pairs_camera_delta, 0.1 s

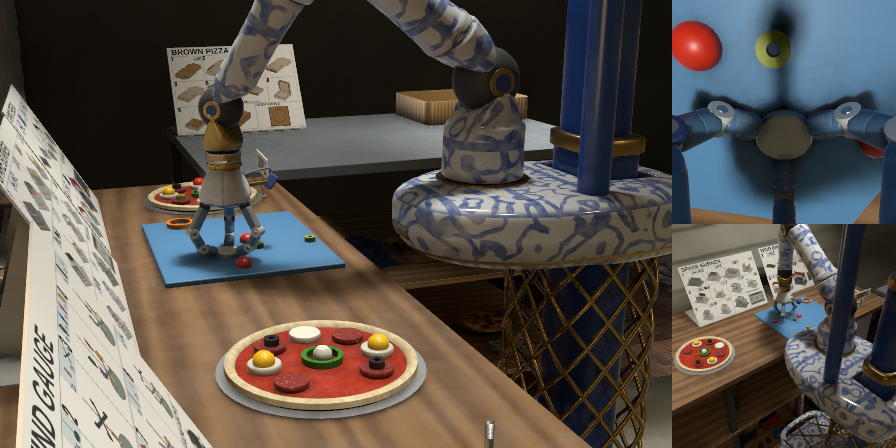R -187 49 1461, 1 96 28, 5 27 -96, 37, tips 0 -26 133, 23 13 133, -23 14 133. Base. Camera 459, -1 -96 -27

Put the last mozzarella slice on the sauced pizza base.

grip=-17 thumb thumb_x=+0 thumb_y=+2 thumb_z=+0 index index_x=-1 index_y=-1 index_z=+0 middle middle_x=+1 middle_y=+0 middle_z=+0
